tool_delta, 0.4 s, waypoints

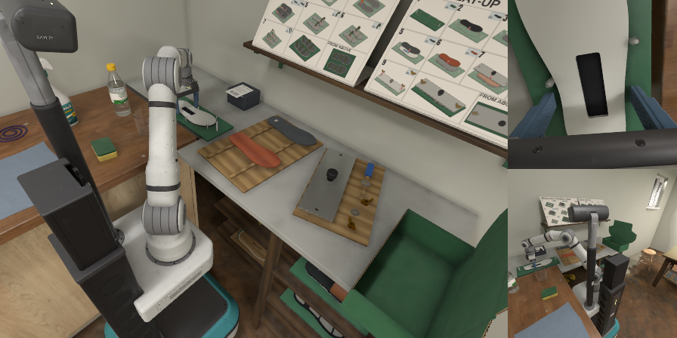R -246 678 1114, 1 100 0, -73 1 -69, 88. Base. Camera 711, 6 68 73, 100 -8 0

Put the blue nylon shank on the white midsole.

R507498471500500500460
